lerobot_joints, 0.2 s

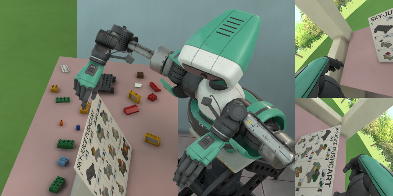R joints 122 66 -74 116 92 -82 17, 505 -201 303, 7 -11 -99, 83 55 0, 34, tips 15 12 125, 15 80 125, 6 43 74, -10 40 66, -21 39 60. L joints 119 81 -59 130 92 -98 48, 416 269 322, 0 0 -100, -100 0 0, 96, tips 15 12 123, 21 -106 124, 4 -106 125, -12 -107 122, -28 -104 102. Torso joints 140. Base. Camera 1136 985 1251, -49 -66 -57, -83 55 8
{"right_j1.pos": 121.7, "right_j2.pos": 65.9, "right_j3.pos": -73.6, "right_j4.pos": 115.6, "right_j5.pos": 92.4, "right_j6.pos": -81.9, "right_j7.pos": 16.5, "right_grip.pos": 35, "right_thumb_x.pos": 15.2, "right_thumb_y.pos": 12.4, "right_thumb_z.pos": 124.6, "right_index_x.pos": 15.4, "right_index_y.pos": 79.6, "right_index_z.pos": 125.2, "right_middle_x.pos": 6.0, "right_middle_y.pos": 43.2, "right_middle_z.pos": 74.3, "right_ring_x.pos": -9.8, "right_ring_y.pos": 40.4, "right_ring_z.pos": 65.6, "right_little_x.pos": -20.8, "right_little_y.pos": 38.7, "right_little_z.pos": 59.6, "left_j1.pos": 119.1, "left_j2.pos": 81.4, "left_j3.pos": -59.1, "left_j4.pos": 130.2, "left_j5.pos": 92.5, "left_j6.pos": -98.2, "left_j7.pos": 48.1, "left_grip.pos": 100, "left_thumb_x.pos": 15.1, "left_thumb_y.pos": 12.0, "left_thumb_z.pos": 123.1, "left_index_x.pos": 21.1, "left_index_y.pos": -105.7, "left_index_z.pos": 124.2, "left_middle_x.pos": 4.0, "left_middle_y.pos": -106.2, "left_middle_z.pos": 125.3, "left_ring_x.pos": -12.5, "left_ring_y.pos": -106.9, "left_ring_z.pos": 121.5, "left_little_x.pos": -28.1, "left_little_y.pos": -104.4, "left_little_z.pos": 102.2, "t1.pos": 139.6, "forward.pos": 0.0, "left.pos": 0.0, "turn_left.pos": 0.0}

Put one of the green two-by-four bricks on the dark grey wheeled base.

{"right_j1.pos": 118.7, "right_j2.pos": 68.4, "right_j3.pos": -73.8, "right_j4.pos": 114.1, "right_j5.pos": 95.1, "right_j6.pos": -77.5, "right_j7.pos": 2.7, "right_grip.pos": 37, "right_thumb_x.pos": 15.3, "right_thumb_y.pos": 11.7, "right_thumb_z.pos": 124.4, "right_index_x.pos": 15.3, "right_index_y.pos": 82.1, "right_index_z.pos": 125.2, "right_middle_x.pos": 6.0, "right_middle_y.pos": 42.8, "right_middle_z.pos": 74.1, "right_ring_x.pos": -9.8, "right_ring_y.pos": 40.5, "right_ring_z.pos": 65.8, "right_little_x.pos": -21.4, "right_little_y.pos": 38.7, "right_little_z.pos": 59.7, "left_j1.pos": 119.1, "left_j2.pos": 81.3, "left_j3.pos": -59.1, "left_j4.pos": 130.2, "left_j5.pos": 92.5, "left_j6.pos": -98.2, "left_j7.pos": 48.1, "left_grip.pos": 100, "left_thumb_x.pos": 15.1, "left_thumb_y.pos": 12.0, "left_thumb_z.pos": 123.1, "left_index_x.pos": 21.1, "left_index_y.pos": -105.7, "left_index_z.pos": 124.2, "left_middle_x.pos": 4.0, "left_middle_y.pos": -106.2, "left_middle_z.pos": 125.3, "left_ring_x.pos": -12.5, "left_ring_y.pos": -106.9, "left_ring_z.pos": 121.5, "left_little_x.pos": -28.1, "left_little_y.pos": -104.4, "left_little_z.pos": 102.2, "t1.pos": 139.6, "forward.pos": -0.1, "left.pos": -0.2, "turn_left.pos": 0.0}
